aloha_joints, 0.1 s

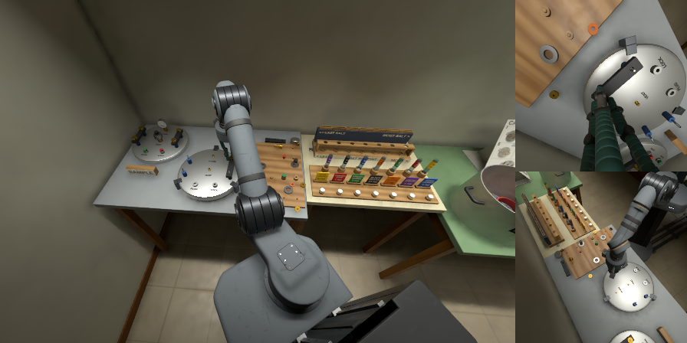R joints -6 18 53 76 -16 59 97, 661 -71 111, 0 0 -100, -83 56 0, 24. Torso joints 824. Base. Head -28 51. Camera 8 133 832, 55 -29 -78, -47 -88 0
[-0.112, 0.310, 0.920, 1.335, -0.275, 1.034, 1.690, 0.19, 0.824, 0.000, 0.000, 0.000, -0.490, 0.893]

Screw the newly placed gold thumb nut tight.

[-0.185, 0.400, 0.933, 1.307, -0.292, 1.057, 2.184, 0.11, 0.824, 0.000, 0.000, 0.000, -0.489, 0.892]
